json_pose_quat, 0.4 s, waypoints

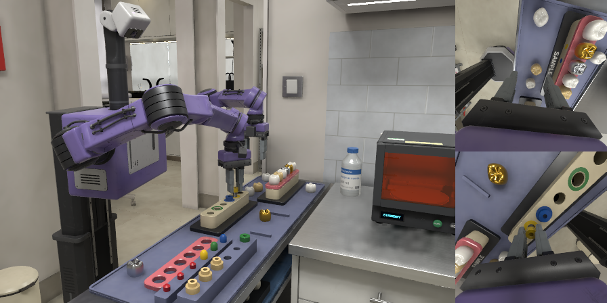R 415 53 83, 0 0 -100, -75 -66 0, 21. L 428 290 138, 0 0 -100, 98 -18 0, 55. Base. Camera 716 -1052 445, -28 94 -21, 96 28 -1
{"right": {"position": [0.415, 0.053, 0.083], "rotation": [0.001, -0.911, 0.413, -0.002], "gripper": 0.021}, "left": {"position": [0.428, 0.290, 0.138], "rotation": [0.001, 0.768, 0.640, -0.001], "gripper": 0.055}, "base": [0.000, 0.000, 0.000]}

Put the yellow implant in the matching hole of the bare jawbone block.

{"right": {"rotation": [0.001, -0.710, 0.704, -0.001], "gripper": 0.000}, "left": {"position": [0.428, 0.289, 0.139]}, "base": [0.001, 0.000, 0.000]}
